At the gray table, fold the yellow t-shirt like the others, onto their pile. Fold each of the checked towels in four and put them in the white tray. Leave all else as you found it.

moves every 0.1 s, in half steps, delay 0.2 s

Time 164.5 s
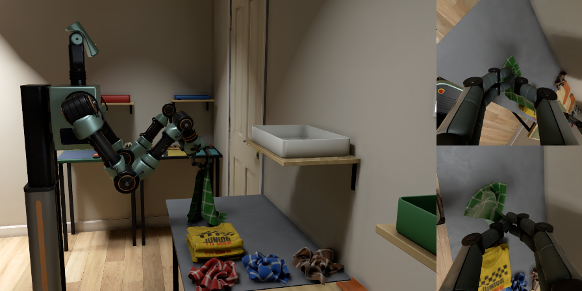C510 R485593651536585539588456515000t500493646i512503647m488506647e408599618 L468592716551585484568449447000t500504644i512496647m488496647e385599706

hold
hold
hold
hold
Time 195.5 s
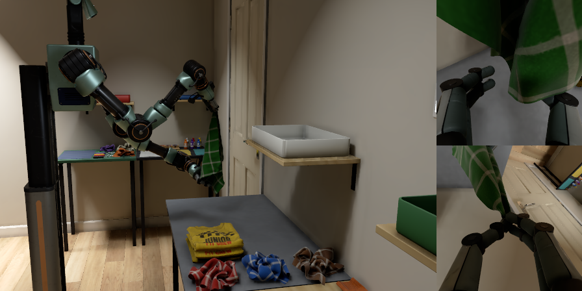C510 R493535677532569565443459571000t500494646i512503647m488506647e419550627 L494623683572535440436500423045t500531645i512469646m488470646e383562710

Li500501500
Lt500496500i500505500m500504500
hold
Li500505500m500504500
Lt500496500i500505500m500504500
Li500505500m500504500
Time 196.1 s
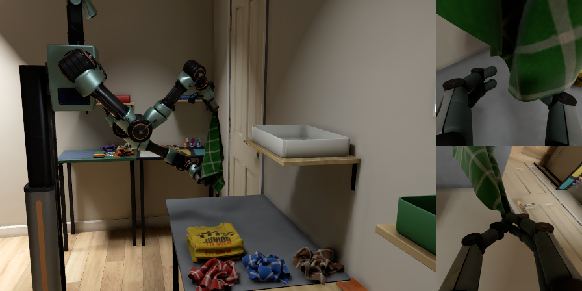C510 R493535677532569565443459571000t500494646i512503647m488506647e419550627 L494623683572535440436500423038t500528645i512473646m488473646e383562710

Lt500496500i500505500m500504500
Lt500497500i500505500m500504500
Lt500497500i500505500m500504500
Lt500497500i500505500m500504500
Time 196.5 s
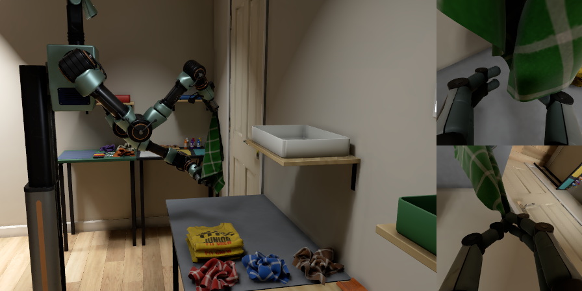C510 R493535677532569565443459571000t500494646i512503647m488506647e419550627 L494623683572535440436500423029t500524645i512479646m488477646e383562710

Lt500497500i500505500m500504500
Lt500497500i500505500m500504500
Lt500497501i500505500m500504500
Lt500497501i500505500m500504500
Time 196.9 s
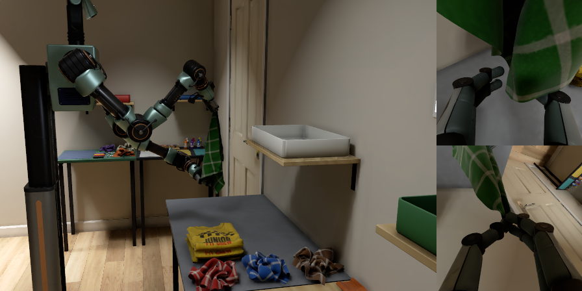C510 R493535677532569565443459571000t500494646i512503647m488506647e419550627 L494623683572535440436500423020t500520645i512485646m488482646e383562710

Lt500496500i500505500m500504500
Lt500495500i500505500m500504500
Lt500495500i500505500m500504500
Lt500495500i500505500m500504500
